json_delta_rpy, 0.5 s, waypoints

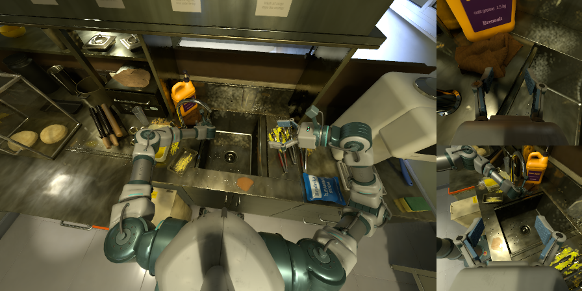R 413 -151 1232, 30 83 -47, 94 -35 -1, 96. L 704 204 908, 76 38 -53, 45 -89 0, 62. Base. Camera 73 7 1666, 51 7 -86, 13 -99 0

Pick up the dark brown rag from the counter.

{"right": {"position": {"x": 0.3, "y": -0.1, "z": -0.2}, "rotation": {"roll": -0.1, "pitch": 0.0, "yaw": 0.0}}, "left": {"position": {"x": 28.2, "y": 50.5, "z": -12.7}, "rotation": {"roll": -0.9, "pitch": 1.6, "yaw": 8.6}}}
